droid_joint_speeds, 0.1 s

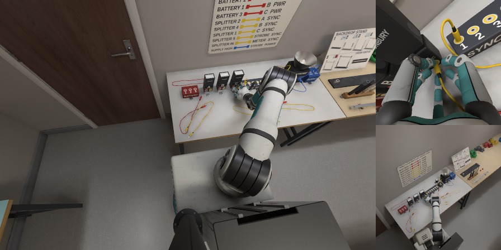R joints 38 82 78 132 46 17, 701 -330 807, 87 -1 -49, -49 1 -87, 31, tips 0 -22 146, 23 -8 146, 14 20 147, -15 20 147, -23 -7 147. Torso joints 816. Base. Camera 4 174 1741, 44 -7 -90, -17 -99 0

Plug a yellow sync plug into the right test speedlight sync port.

[0.01, -0.03, 0.06, 0.02, 0.03, -0.04, 0.75, 0.000, 0.000, 0.000, 0.000, 0.000, 0.000, 0.000, 0.000, 0.000, 0.000, 0.000, 0.000, 0.000, 0.000, 0.000, 0.000, 0.000, 0.000, 0.00]
